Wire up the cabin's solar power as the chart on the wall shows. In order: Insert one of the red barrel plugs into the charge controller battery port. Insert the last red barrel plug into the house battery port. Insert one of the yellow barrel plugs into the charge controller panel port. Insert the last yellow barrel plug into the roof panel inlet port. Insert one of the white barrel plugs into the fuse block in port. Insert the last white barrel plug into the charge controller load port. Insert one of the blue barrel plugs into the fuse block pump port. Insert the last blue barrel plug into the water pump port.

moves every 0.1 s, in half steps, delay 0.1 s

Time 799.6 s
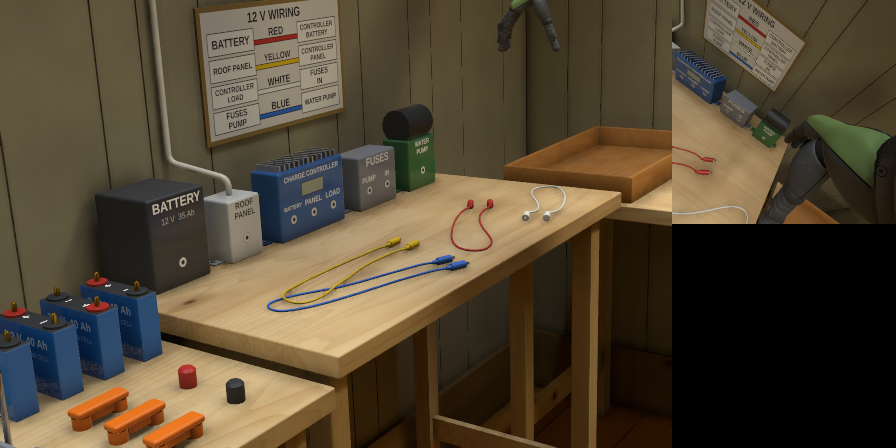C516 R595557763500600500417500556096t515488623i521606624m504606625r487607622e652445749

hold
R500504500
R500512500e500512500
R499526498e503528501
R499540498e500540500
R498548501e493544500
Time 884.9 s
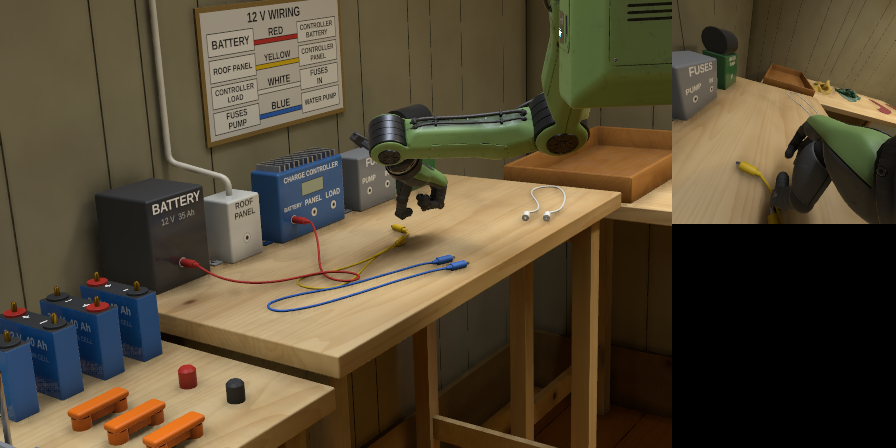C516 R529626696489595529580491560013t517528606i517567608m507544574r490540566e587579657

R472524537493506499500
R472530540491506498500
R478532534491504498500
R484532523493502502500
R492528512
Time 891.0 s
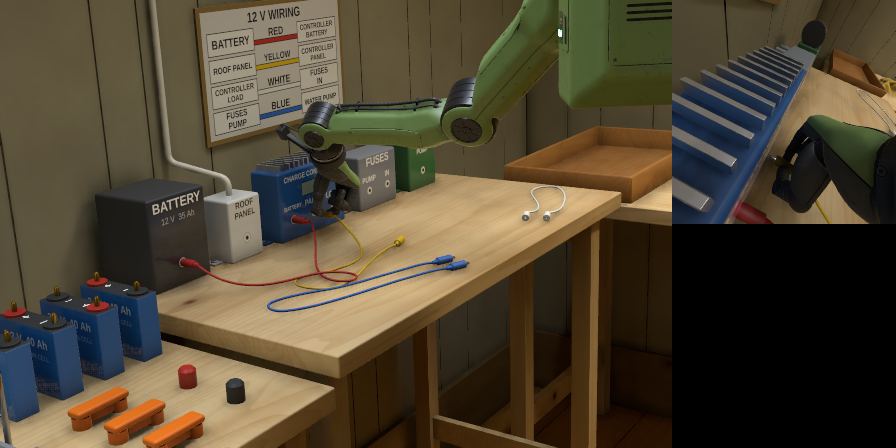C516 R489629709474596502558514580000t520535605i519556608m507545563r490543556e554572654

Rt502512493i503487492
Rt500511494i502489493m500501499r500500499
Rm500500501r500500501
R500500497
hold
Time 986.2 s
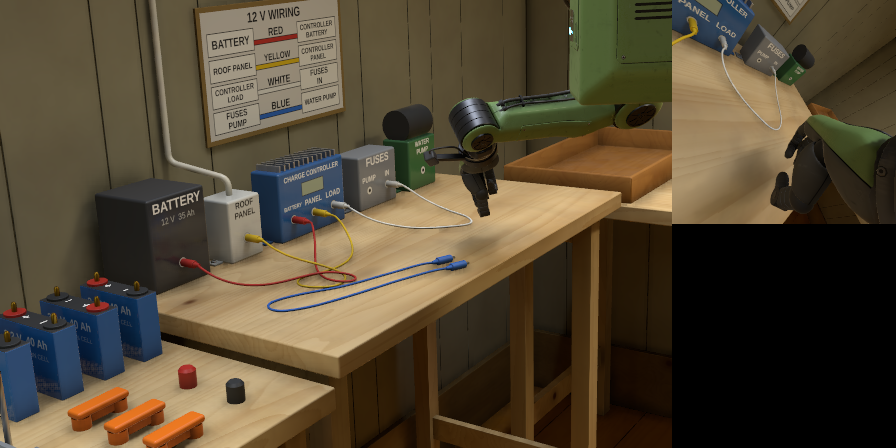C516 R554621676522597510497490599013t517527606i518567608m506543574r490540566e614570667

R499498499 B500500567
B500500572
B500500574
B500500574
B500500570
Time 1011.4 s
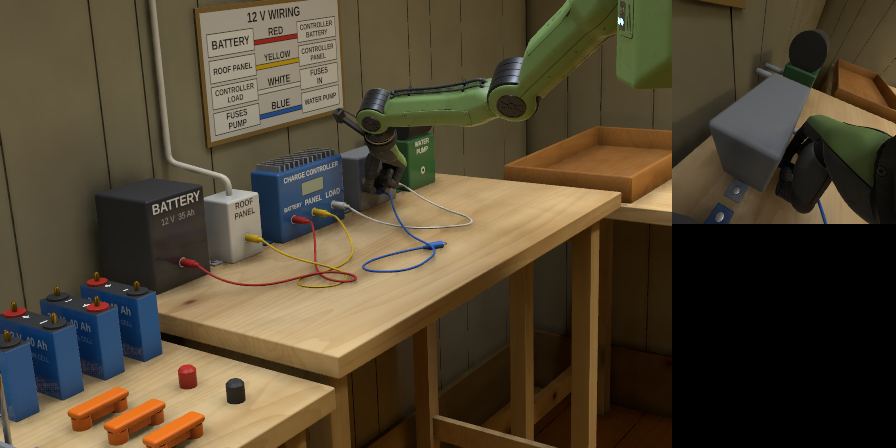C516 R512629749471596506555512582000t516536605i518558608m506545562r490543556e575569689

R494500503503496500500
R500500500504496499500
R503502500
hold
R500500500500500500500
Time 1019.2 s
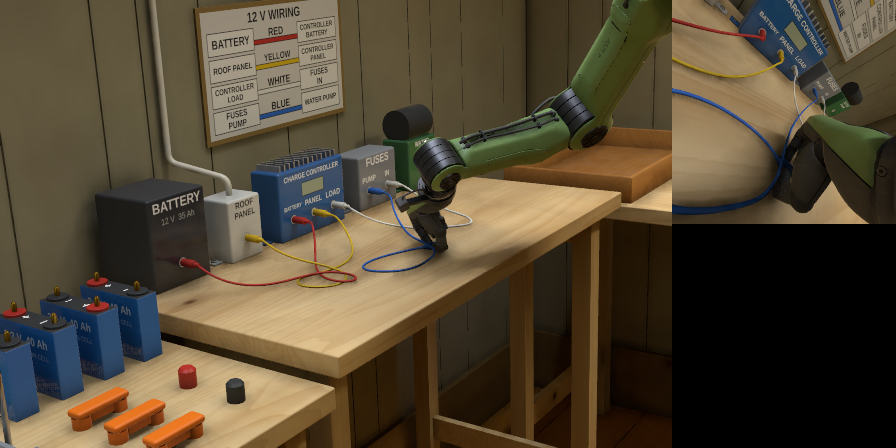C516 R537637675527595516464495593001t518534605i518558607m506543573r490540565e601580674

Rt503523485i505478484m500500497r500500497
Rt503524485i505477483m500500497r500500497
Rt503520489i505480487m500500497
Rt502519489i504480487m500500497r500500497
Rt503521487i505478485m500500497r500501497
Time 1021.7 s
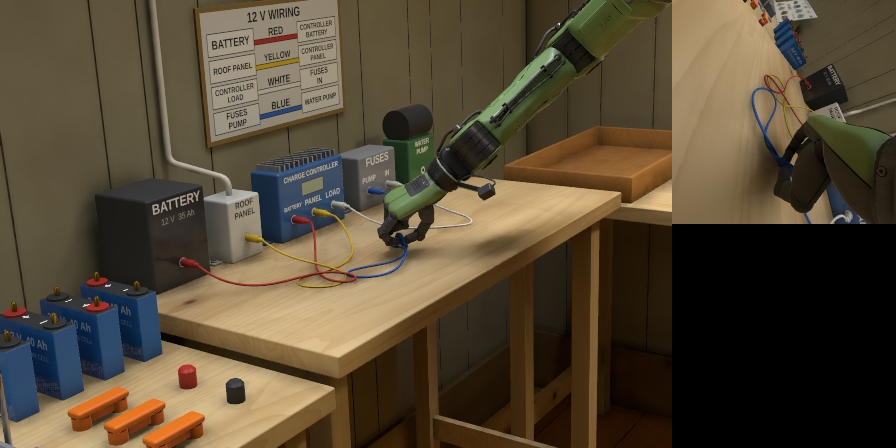C516 R520633673476590537410494457001t517536606i519557608m507545562r490543556e605550699

R478506516506448506500
R472508524503462509500
R467510534500478513500
R467510534500492513500
R471510528499500511500
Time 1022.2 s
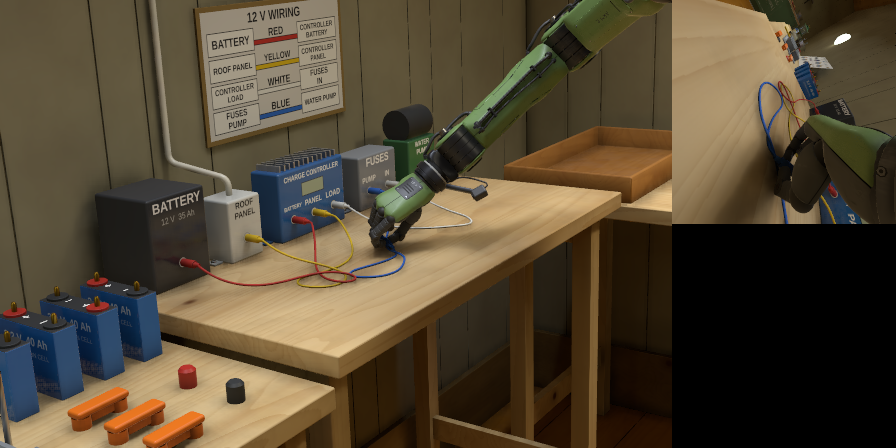C516 R511635680458585531428489432000t517536606i518557608m507545562r490543556e604551699

R484506516t503522486i505478484r500500499
Rt503518489i504481487m500500499
Rt503519489
Rt504521487i505479485
Rt504524484i505477482m500500501
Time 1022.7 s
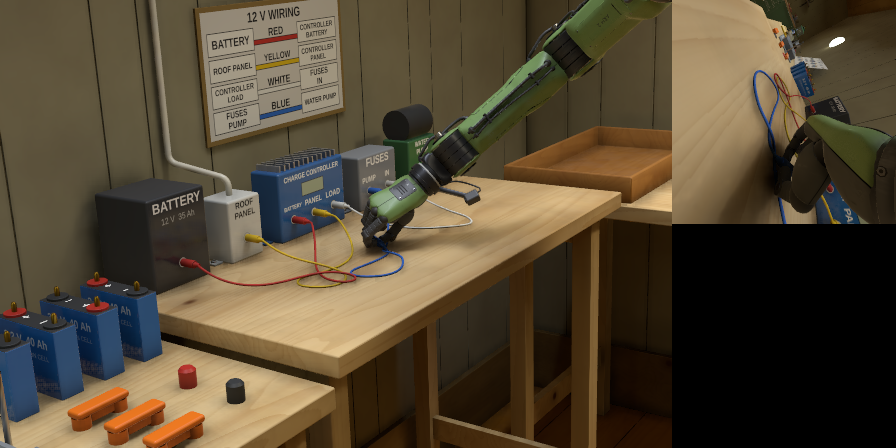C516 R509635682456584531428487432000t517536606i519557608m507545561r490543555e604553698

Rt505526482i506475480
Rr500500501
hold
hold
Rt503519489i504481487
Rt501506497i501493497
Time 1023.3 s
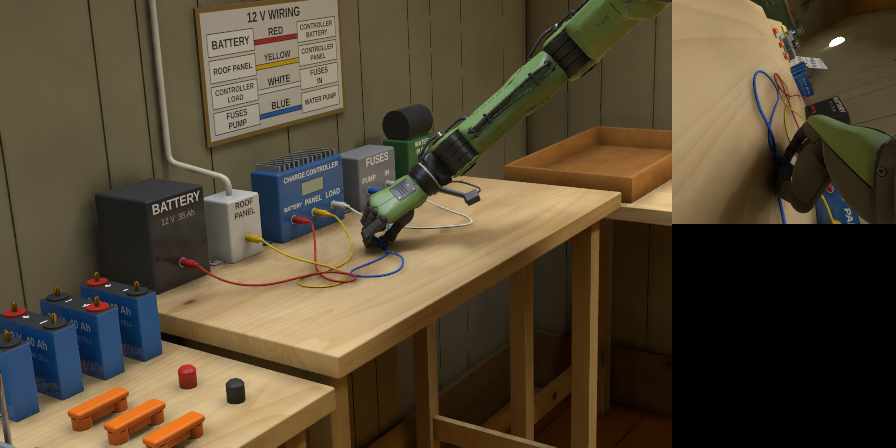C516 R509635682456584531428487432000t517536605i518557608m507545563r490543556e604553698

Rt500499500i500501500
Rt500498500i500502500
Rt500497500i500503499
Rt500496500i499504499
Rt500491501i499508499m500499505r500498504
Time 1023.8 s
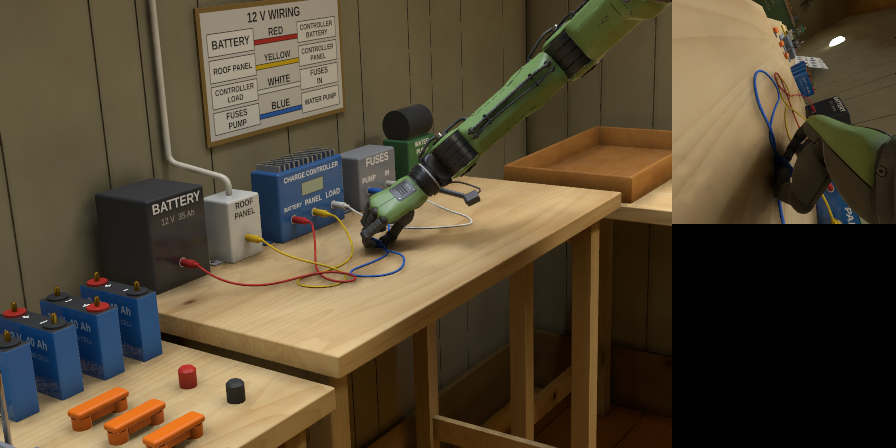C516 R509636682456584531427487433005t517533606i518561608m507545563r490543556e604553698

Ri499506500m500499506r500497506
Rt501494501i500503500m500500506r500497507
Rm500500506r500499506
R500496500m500499505
R498478501500502494500t501499500m500499504
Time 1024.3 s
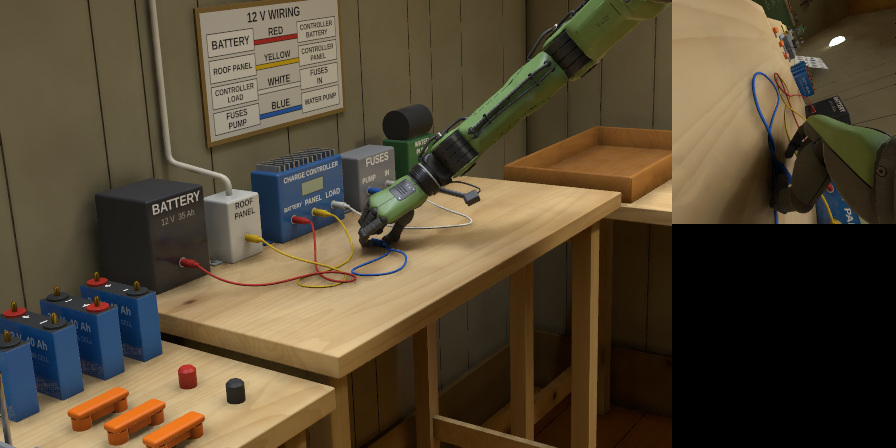C516 R509635682456584531427487433016t517525606i517567608m507544571r490540565e604553698

R498462501497508491500t501500500
R499466498490528489500t500503500
R501476496482546491500
R503482495477556495500
R506486498475562500500
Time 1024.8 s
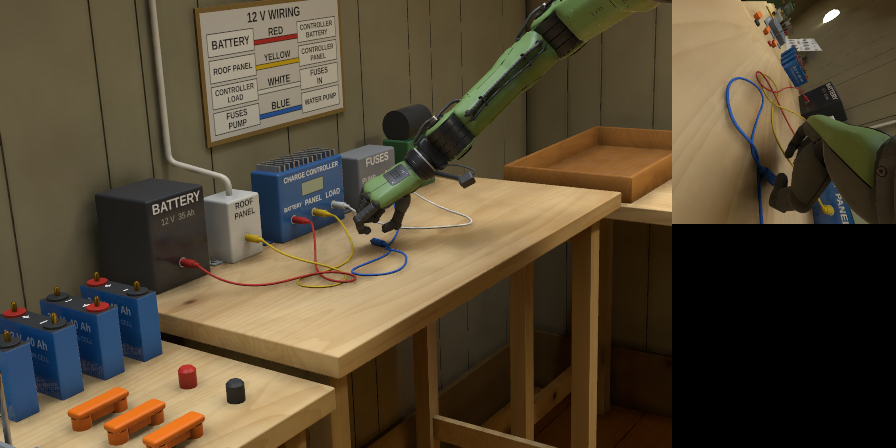C516 R510628682471590531412488453014t518527607i518567608m507543574r490540565e598542701

R506488498472566503500
R505488496469566508500
R504488494468568511500
R506490494469570514500
R507492496470572516500
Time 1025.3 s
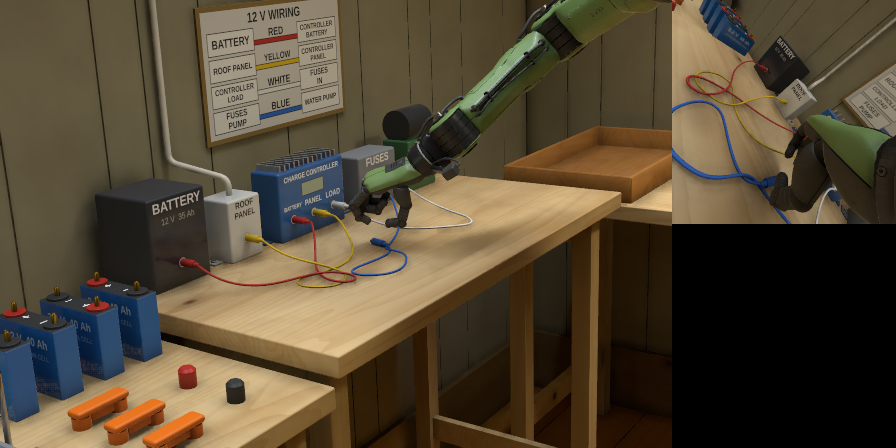C516 R512625681481596519404478517013t518527607i518567608m507543574r490540566e600548699

R506494494470572516500
R508494493471570516500
R508494493475568514500
R506492492477566514500
R506494492478564516500
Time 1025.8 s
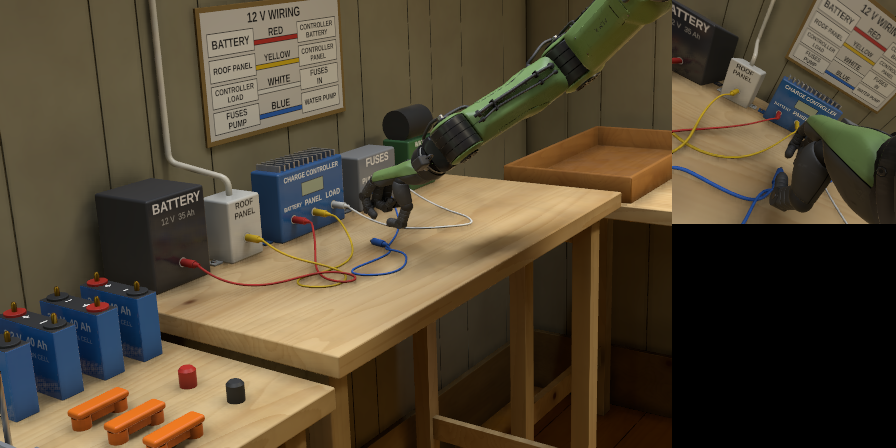C516 R513624678475597507440479577013t518527607i518567608m507543574r490540566e602563691

R508494493480564515500
R508496493482562514500
R506496492482560514500
R506496492484558514500
R508496491485558513500
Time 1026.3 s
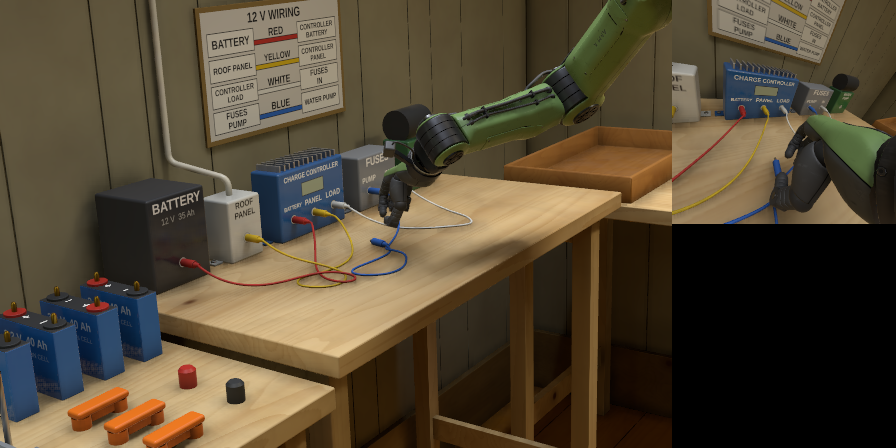C516 R515623676465593507495491600013t518527607i518567608m507543574r490540566e598573680

R507496489487558513500
R507496489489556512500
R507496489492554513500
R509500489494554513500
R508504487493550511500
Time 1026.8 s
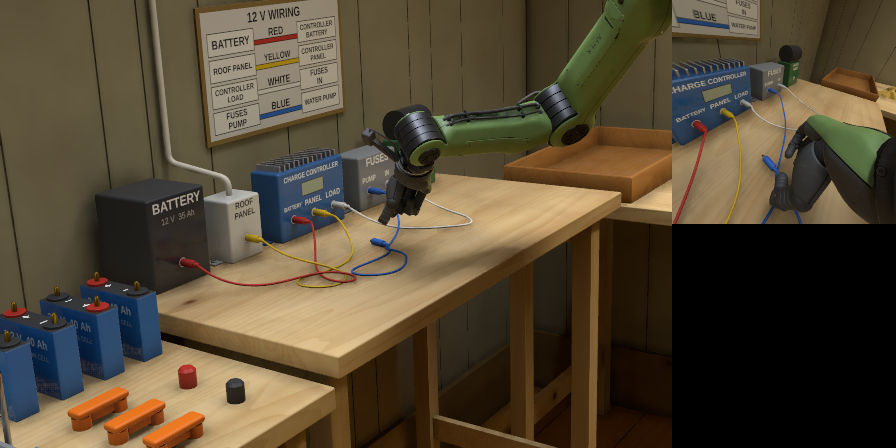C516 R516622673459590517546504588013t518527607i518567608m507543574r490540566e591579669

R507516489494538508500
R504524492496526506500
R503518497
R500506500500504500500
hold
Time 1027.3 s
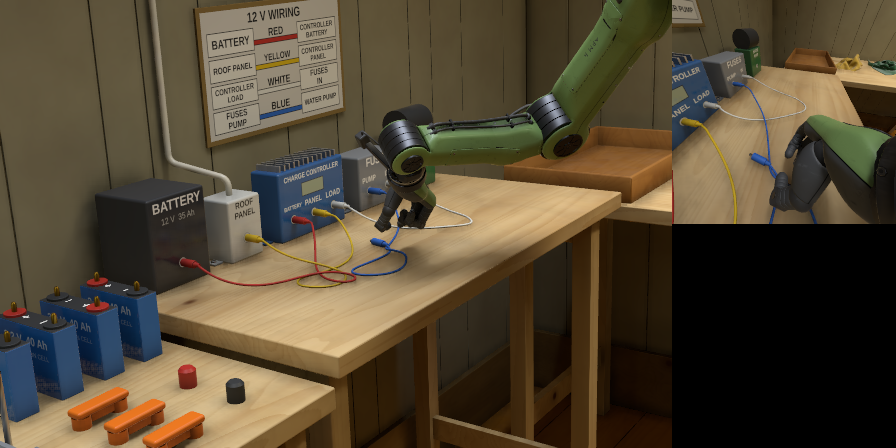C516 R518626672460588524567510573013t518527607i518567608m507543574r490540566e588581664

R499500498500500500500
R499502503499500498500
R492508515500504494500
R484514528500508487500
R480518534499512479500
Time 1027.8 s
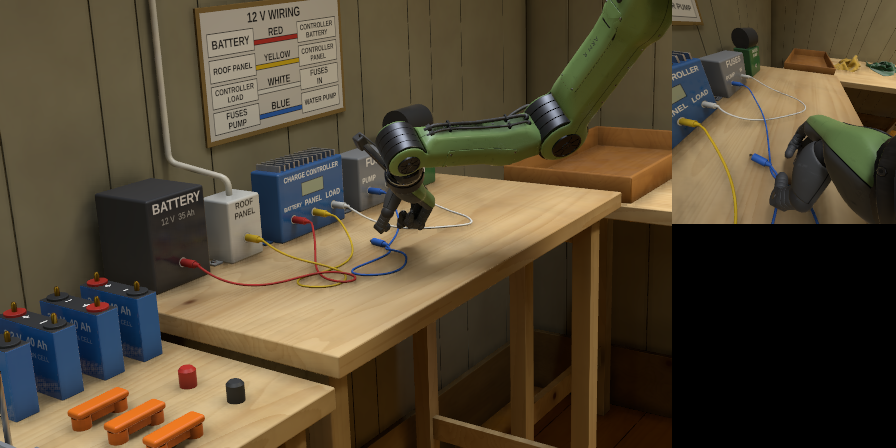C516 R517627674464590526569508572013t518527607i518567608m507543574r490540566e585581662

R480518534496512476500
R485518530494512477500
R490518527494510481500
R490520520494506487500
R492522515493504492500
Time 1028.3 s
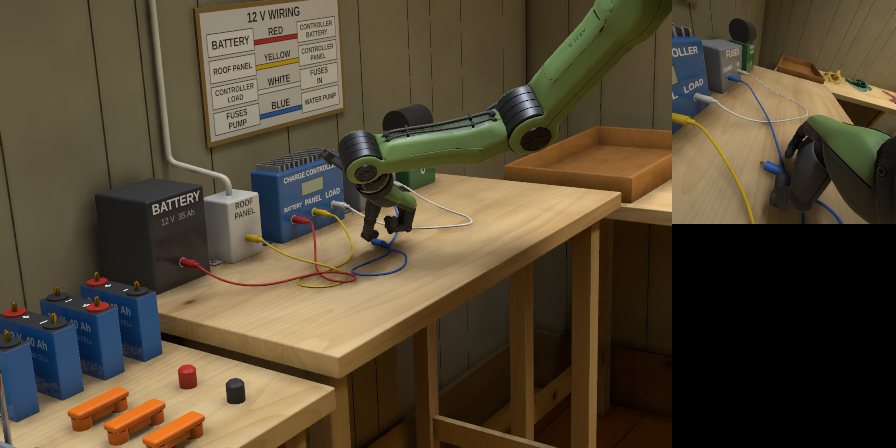C516 R513632682484596524577497564013t518527607i518567608m507543574r490540566e572575656

R497524509
R499524504498500501500
R500514500
hold
Rt500504500i500496501
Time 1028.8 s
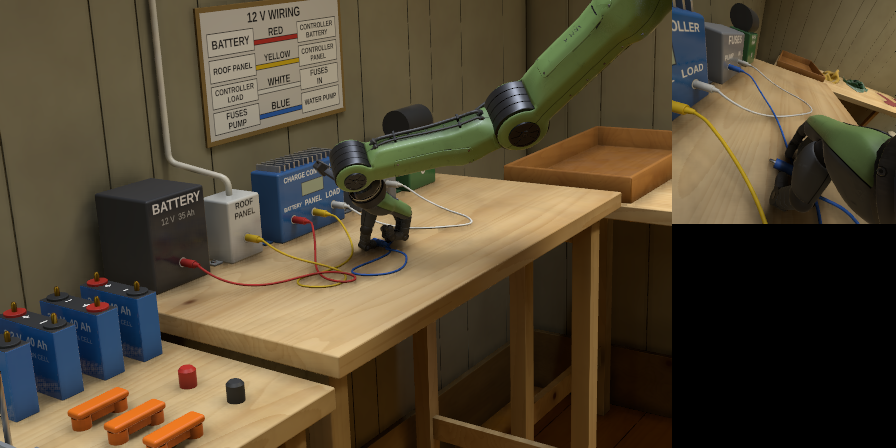C516 R512637684487597521577497563013t518527607i518567607m507543574r490540566e570574655

hold
Ri500500501
Rt500502500i500501500
Rt500502500
Rt500502500
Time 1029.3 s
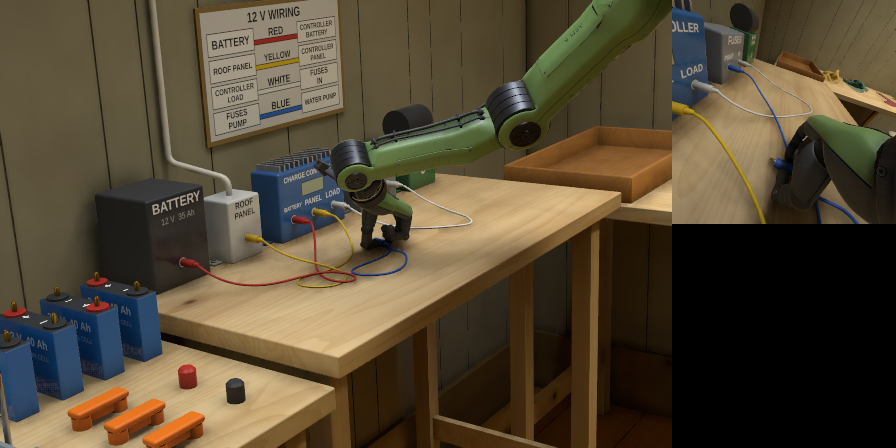C516 R513637684487597521577497563009t518531607i518567607m507543574r490540566e570574655

Rt500502500
Rt500502500
hold
hold
Rt500501500
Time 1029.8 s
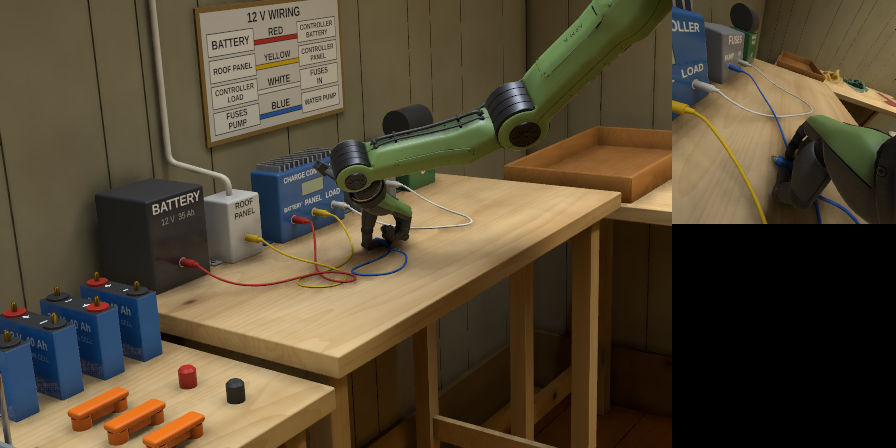C516 R512637684487597521577497563006t518534607i518567607m507543574r490540566e570574655

hold
Rt500500498i500497499
Rt501509494i501489496m500500497r500500498
Rt500501500i500501501m499500500r500500501
Rt499498502i499504502m500500501r500500501
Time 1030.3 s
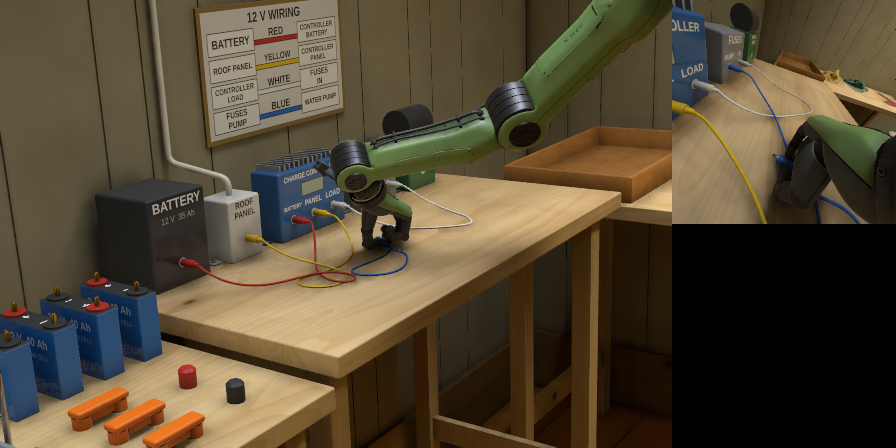C516 R513637684487597521577497563002t518536604i518564606m507543573r490540565e570574655

Rt500504498i501493498m500501500r500501500
Rt502516490i503483492m500500497r500500497
Rt504522485i505477487r500500497
Rm500500497r500500497
Ri504479488m500500497r500500497
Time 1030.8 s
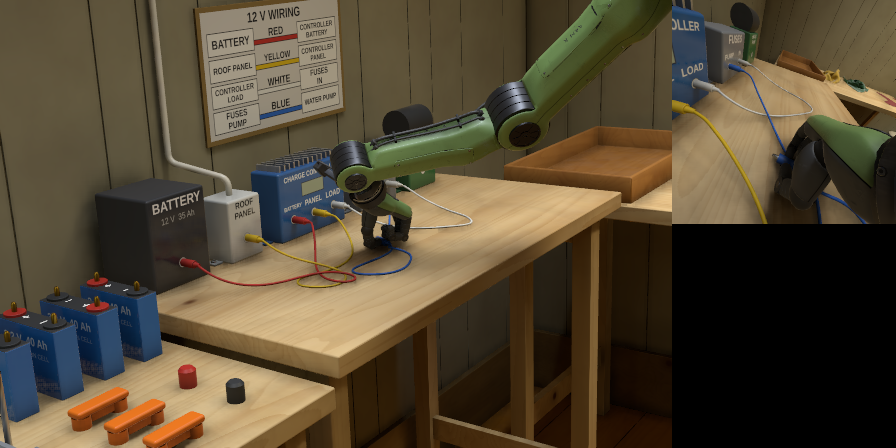C516 R513637684487597521577497563000t518539604i518561605m506543571r490540563e570575655

Rt503520487m500500497r500500497
Rt503520486m500500497r500500497
Rt503521485i504478486m500500497r500501497
hold
Rm500500497r500501498
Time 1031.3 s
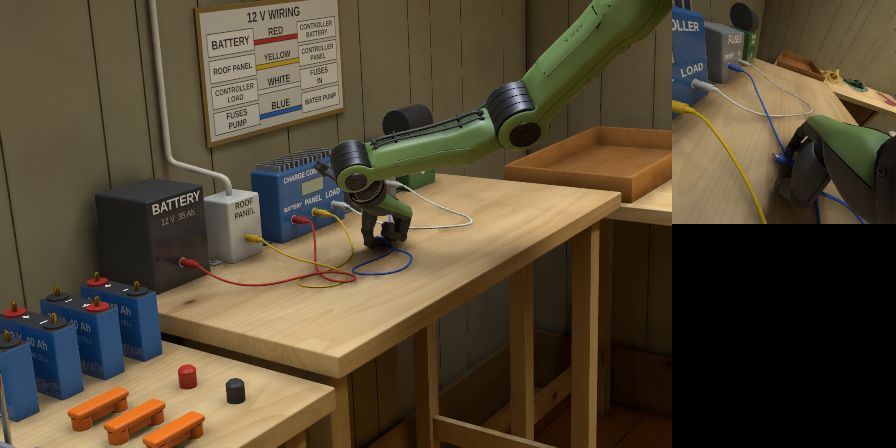C516 R513637684487597521577497563000t518540604i519561606m506544566r490541558e570574655

hold
hold
Ri504477486m500501499r500501499
hold
hold
hold
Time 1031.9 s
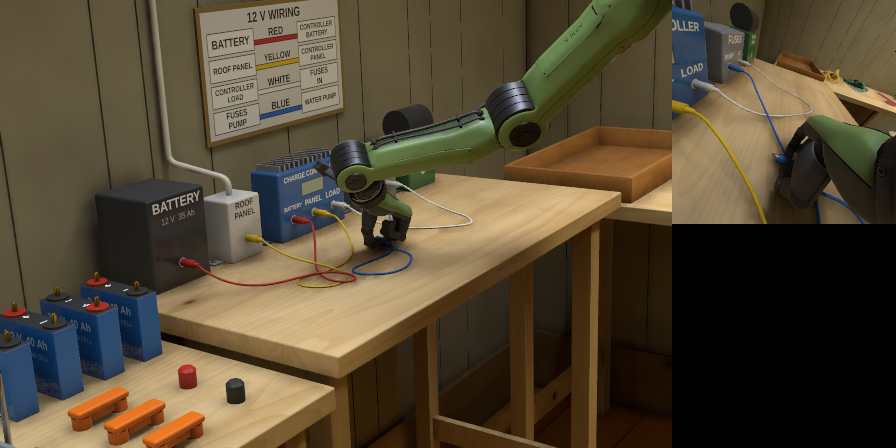C516 R513637684487597521578497563000t518540604i519561606m506545563r490543556e570574655

hold
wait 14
R499484498502500499500
R503464497504500499500
R514460491509496501500
R530468482510490505500
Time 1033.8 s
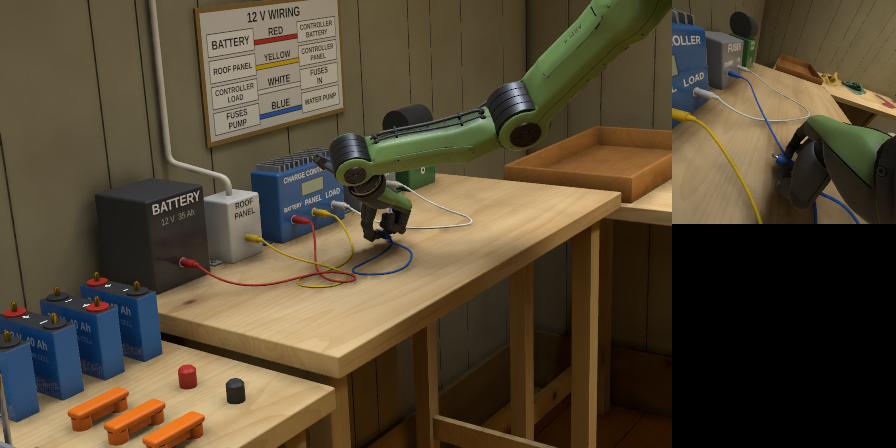C516 R513631683487596524577495564000t518540605i519561607m506545563r490543556e573575657

R539480477511484513500
R542486475511478522500
R554490467508474525500
R570490458502474525500
R587492444497476522500
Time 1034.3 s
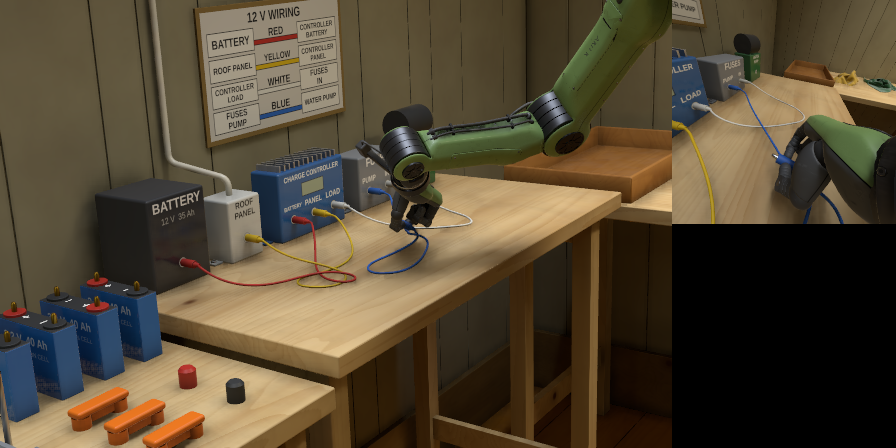C516 R526627675464590526563502578000t518540605i519561607m506545563r490543556e595581669

R599492436491478518500
R604494432485480511500
R604494432482484508500
R603494430476488504500
R603494430475492500500
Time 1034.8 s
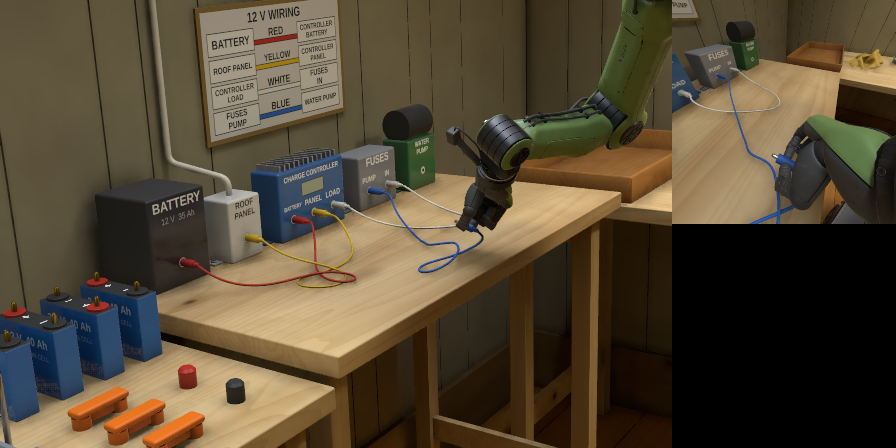C516 R554625657451587507548520585000t518540605i519561607m506545563r490543556e621581677

R598496434475496500500
R588496441475498500500
R569498454478498499500
R548500467484498497500
R525500481
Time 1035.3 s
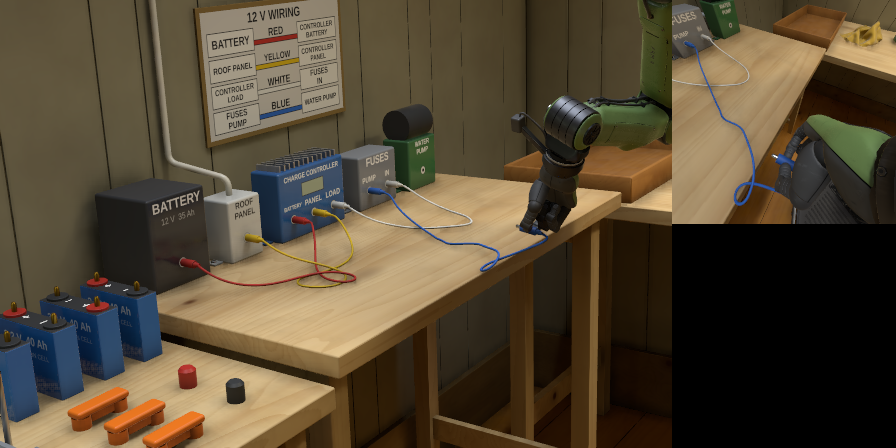C516 R574623643452587488546537581000t518540605i519561607m506545563r490543556e640580675

hold
hold
R499502498500500500500
hold
hold
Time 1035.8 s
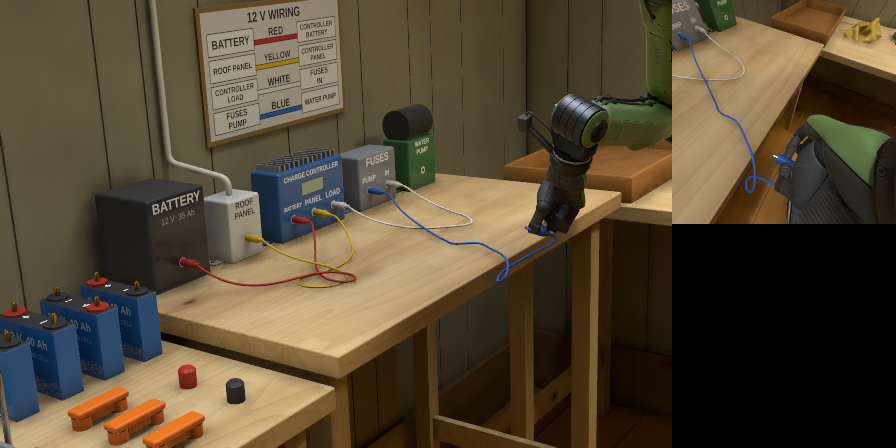C516 R575623642452587486546538580000t518540605i519561607m506545563r490543556e641580674

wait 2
B500500503
B500500511
B500500522
B500500533
B500500542
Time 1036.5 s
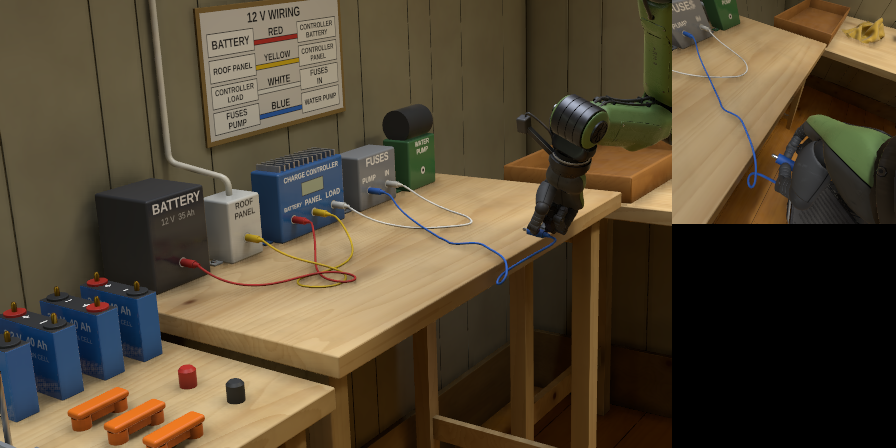C516 R573623639453587484542538582000t518540605i519561607m506545563r490543556e636580673

B500500551
R500500498 B500500559
B500500567
B500500572
B500500576
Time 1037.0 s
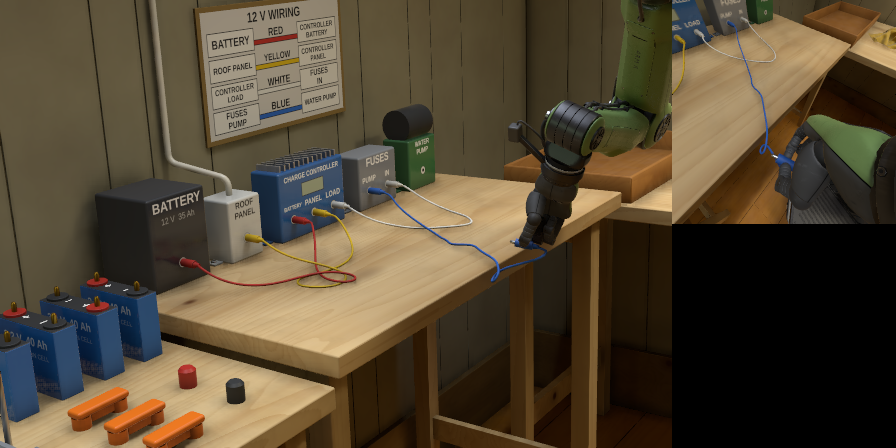C516 R565624620458587475524538589000t518540605i519561607m506545563r490543556e618580667

B500500578
R500498498 B500500580
B500500581
R500500498 B500500579
B500500576
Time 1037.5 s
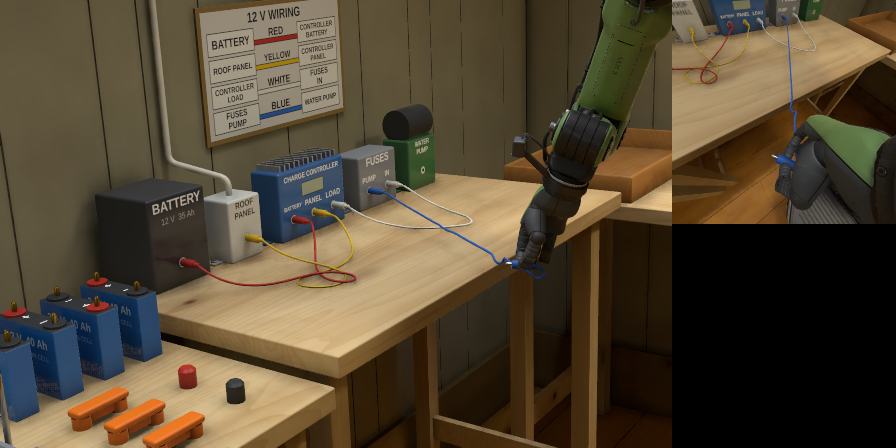C516 R561623592467587463497538593000t518540605i519561607m506545563r490543556e598580652

B500500571
Rt505522484 B500500566
B500500559
R501498492t512522484i504476485 B500500551
B500500542
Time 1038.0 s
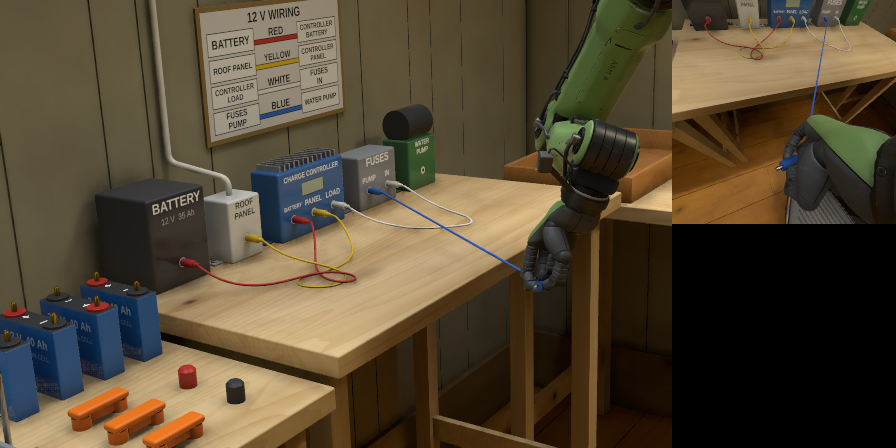C516 R565624572477588458474537589000t507544603i520561606m506545564r490543556e586579639

B501500532
Rt513516488i505471480 B501500522
R500498469t509515490i504473479m500499498 B500500511
Rt507513494i505476481m500500499 B495500502
Rt503507502i504483486 B485500498
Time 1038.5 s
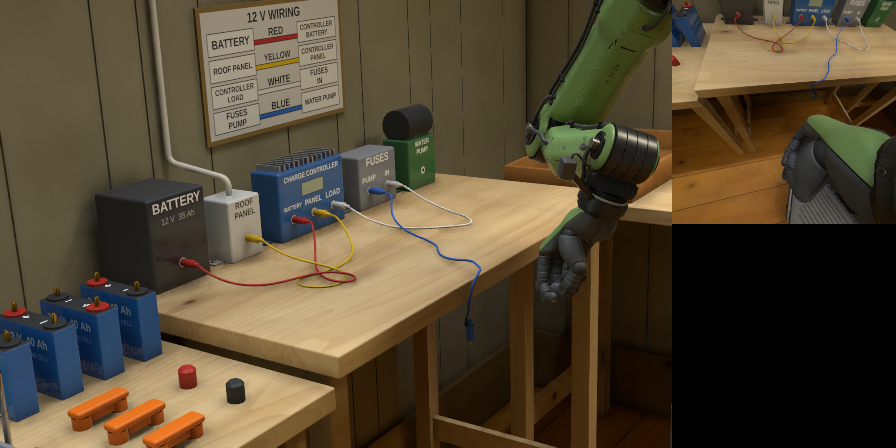C516 R567624561481587455466537586000t518557592i520549605m506545563r490543556e583580633

R499498509i504482486 B501500500
Rt502500507i503488492
Rt501494509i501493496m500499502r500500502
Rt501493510i501495497m500499503r500499503
Rt500494509i501494495m500499504r500499504
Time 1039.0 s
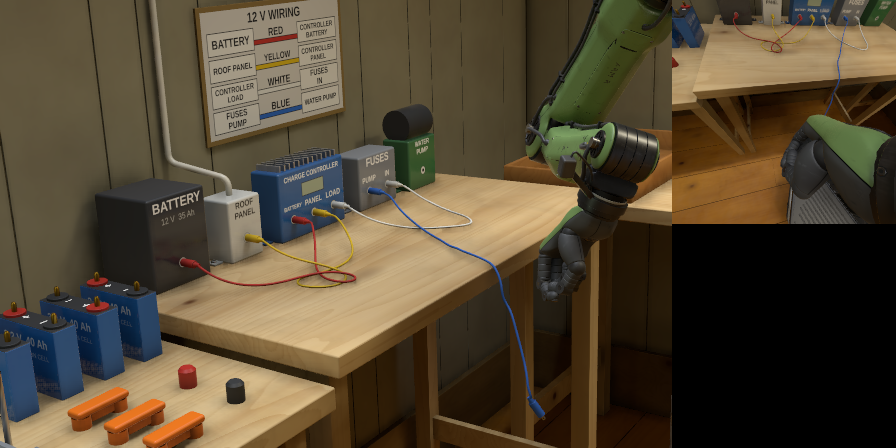C516 R567624560481587455466537586000t518556594i520550608m507545564r490543557e583580632

Rt500493509i501496496
R501500506t499490510i499499497m500500503r500499503
Ri499498497m500500503
Rt499496507i500492493
Rt501499505i503488490m500499500
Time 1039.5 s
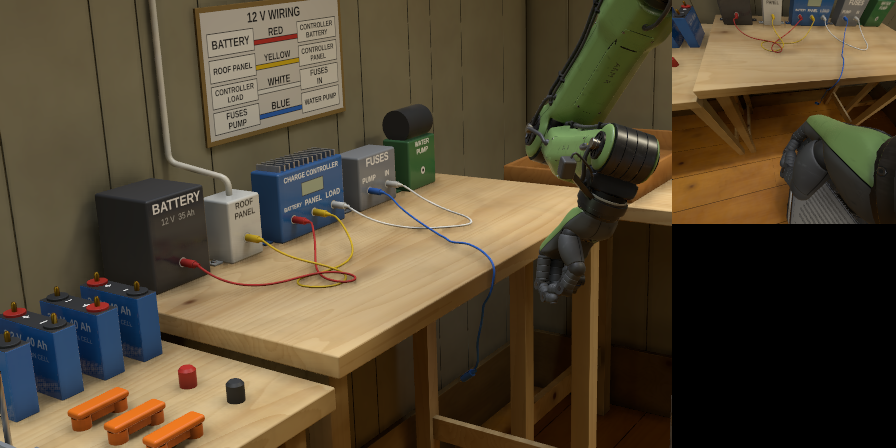C516 R567624561481587455466538586000t519555596i520551609m507544569r490541562e583580633

Rt500496507i501492493m500500499r500500499
Rt499490509i500498497
Rt500491510m500500501r500500501
Rt500495508i501493494r500500501
Rt501499505i503489490m500500501
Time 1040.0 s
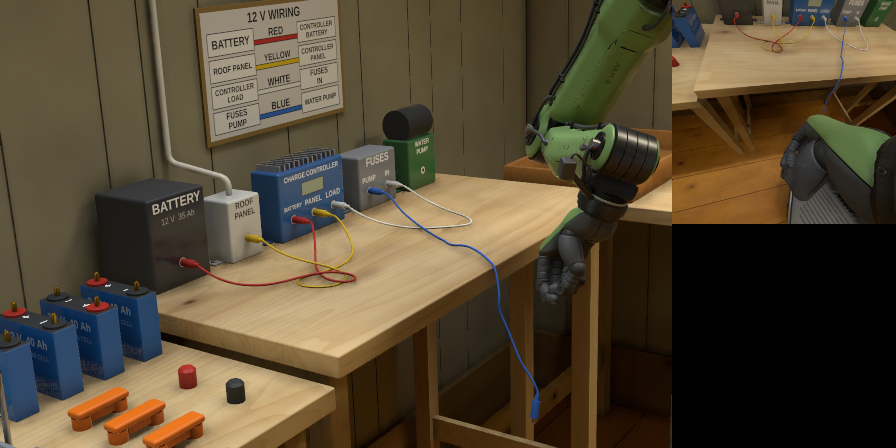C516 R567624561481587455466538586000t518555596i520551609m507544569r490541562e583580633

Rt500495507i500493494m500500499r500500499
Rt498489510i498500498m500500497r500501498
Rt499490510i500499498m500500499r500500499
Rt499492509i500496496m500501498r500501498
Rt500493508m500500497r500501497 E486501
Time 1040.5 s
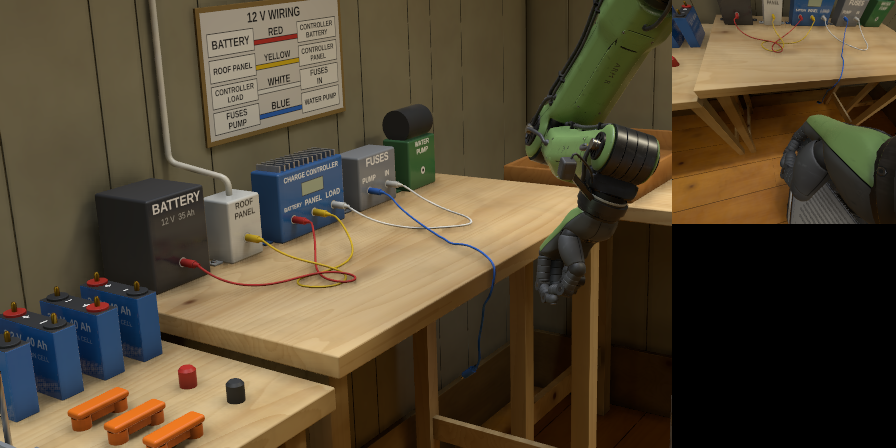C516 R567624562481587454466538586000t518555596i519551609m507544568r490541560e583580633

Rt500491509i501498497m500500497 E459503
Rt499490510i500500498m500500499r500500499 E424505
Rm500500503r500499503 E395507
Rt499490510i500499498m500500505r500499504 E379508
Ri501498497m500500505r500499504 E382508
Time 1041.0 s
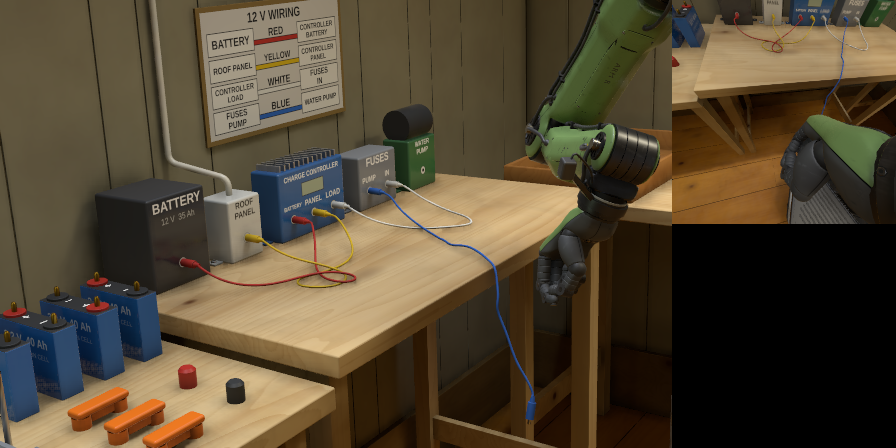C516 R567624562481587454466538586000t518554596i519552610m507544566r490542559e583580633

E403506
E438504
Rm500500501r500500501
hold
Rm500500501
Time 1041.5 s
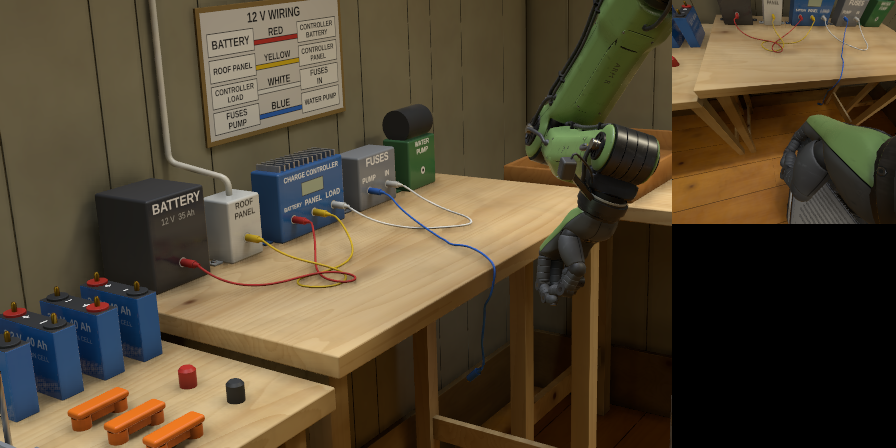C516 R567624562481587454466538586000t518554597i519552610m507544570r490541563e583580633

hold
hold
hold
hold
hold
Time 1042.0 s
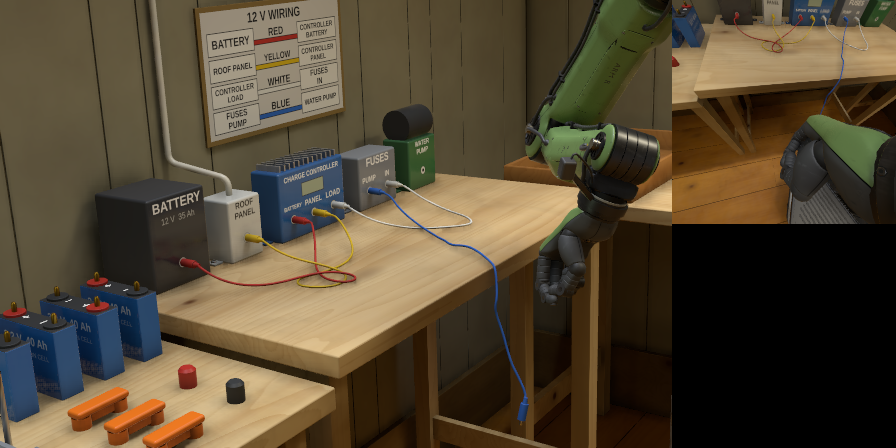C516 R567624562481587454466538586000t518554597i519552610m507544571r490541563e583580633

hold
hold
hold
hold
hold
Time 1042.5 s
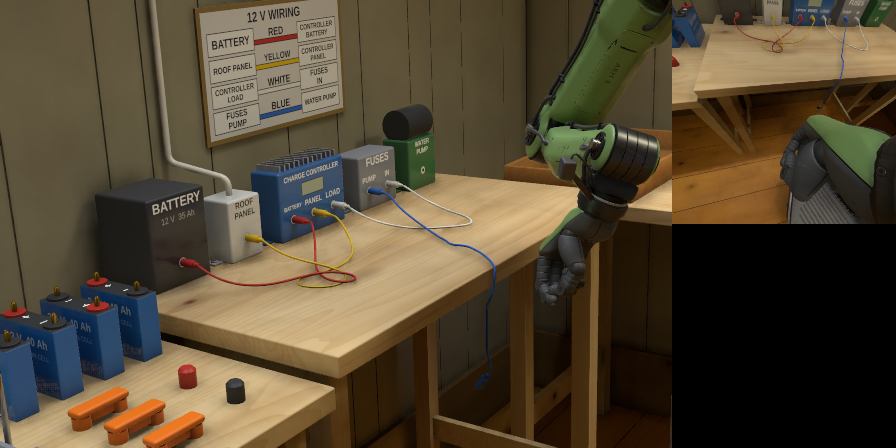C516 R567624562481587454466538586000t518554597i519552610m507544571r490541563e583580633

hold
hold
hold
hold
hold
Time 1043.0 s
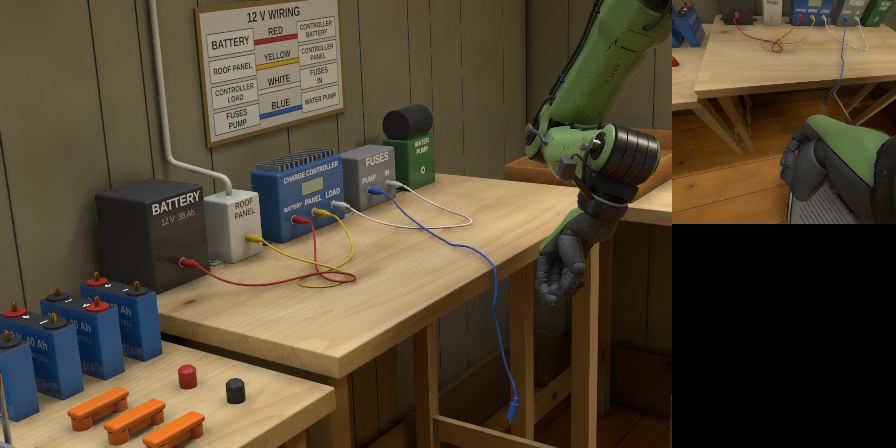C516 R567624562481587454466538586000t518554597i519552610m507544571r490541563e583580633

hold
hold
hold
hold
hold
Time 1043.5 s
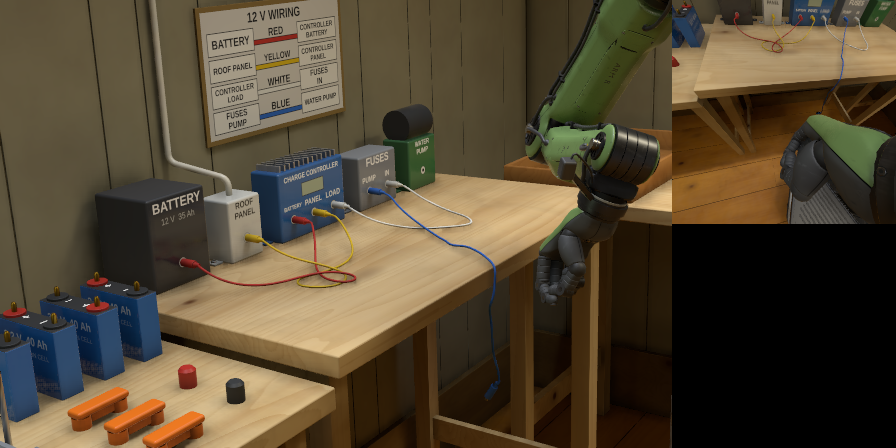C516 R567624562481587454466538586000t518554597i519552610m507544571r490541563e583580633

hold
hold
hold
hold
hold
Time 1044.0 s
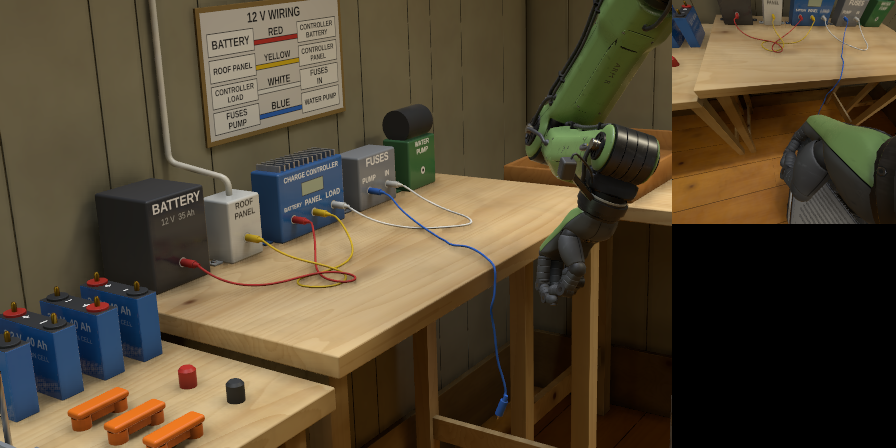C516 R567624562481587454466538586000t518554597i519552610m507544571r490541563e583580633

hold
hold
hold
hold
hold
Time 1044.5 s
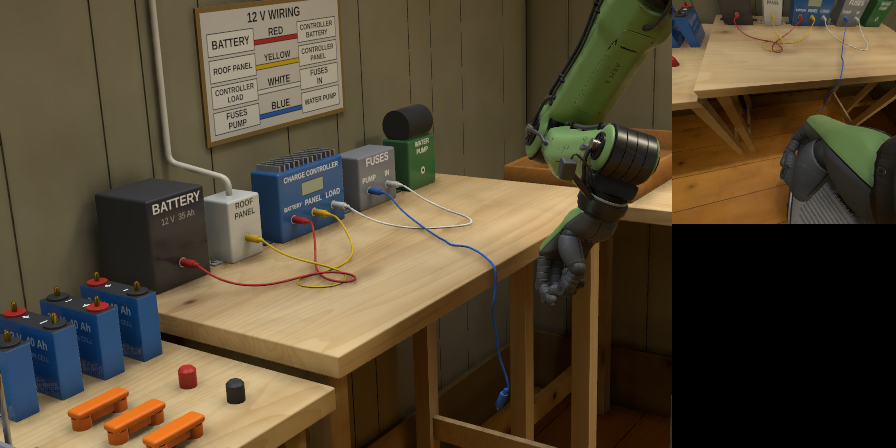C516 R567624562481587454466538586000t518554597i519552610m507544571r490541563e583580633

hold
hold
hold
hold
hold
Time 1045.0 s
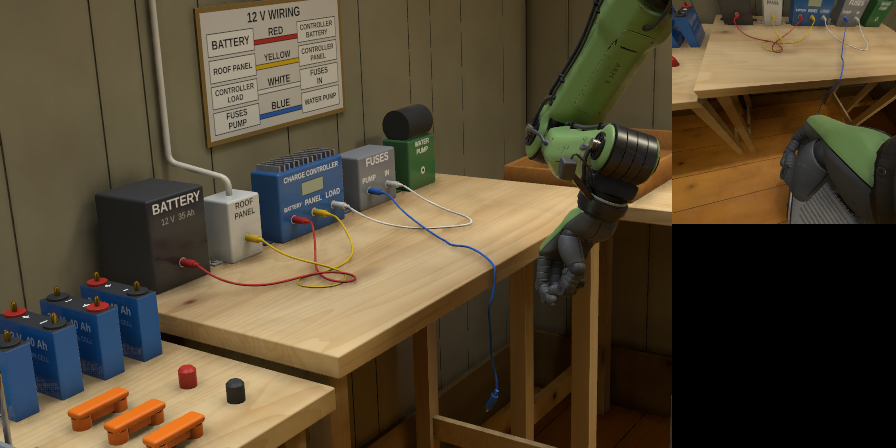C516 R567624562481587454466538586000t518554597i519552610m507544571r490541563e583580633

hold
hold
hold
hold
hold
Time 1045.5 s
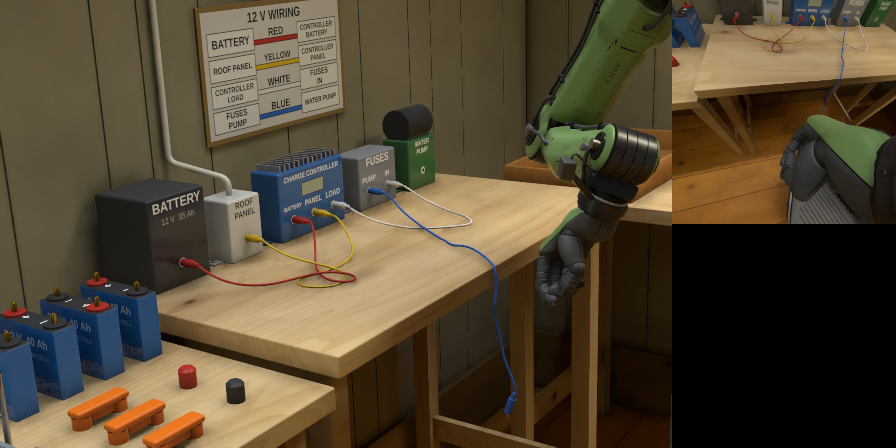C516 R567624562481587454466538586000t518554597i519552610m507544571r490541563e583580633

hold
hold
hold
hold
hold
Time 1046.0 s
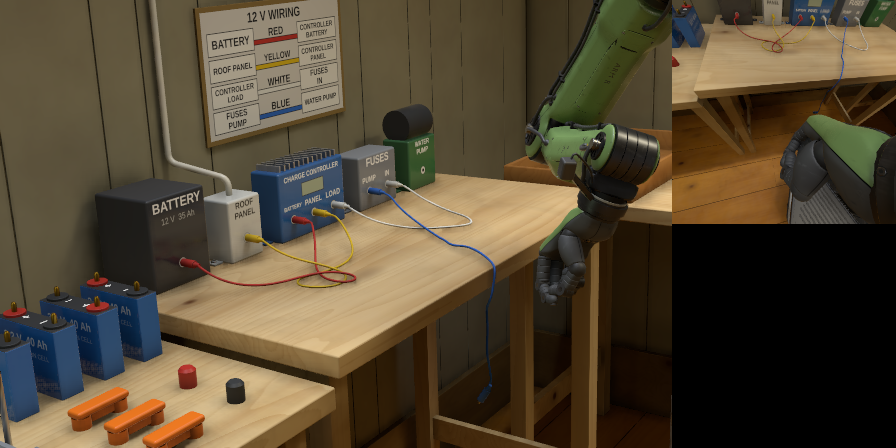C516 R567624562481587454466538586000t518554597i519552610m507544571r490541563e583580633

hold
hold
hold
hold
hold
